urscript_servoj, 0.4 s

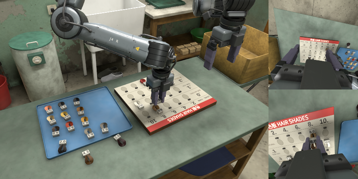R joints 16 25 -59 93 -70 -62 125, 276 -95 880, 0 0 -100, 3 -100 0, 23. L joints 4 0 -30 111 5 -115 26, 388 62 1082, 0 0 -100, 0 -100 0, 94. Torso joints 658. Base. Camera 821 -481 1461, -70 35 -62, 45 89 1
servoj([0.2819, 0.4341, -1.0329, 1.6213, -1.2293, -1.0805, 2.1793]) # right
rq_move(192) # right
servoj([0.0763, -0.0019, -0.5231, 1.9439, 0.0829, -2.0126, 0.4465]) # left
rq_move(0) # left
set_torso([0.658])
set_base([0.000, 0.000, 0.0000])

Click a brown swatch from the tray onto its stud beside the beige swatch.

servoj([0.3536, 0.2905, -1.1136, 1.4455, -1.1413, -1.0812, 2.1106]) # right
rq_move(255) # right
servoj([0.0751, -0.0026, -0.5228, 1.9438, 0.0833, -2.0114, 0.4460]) # left
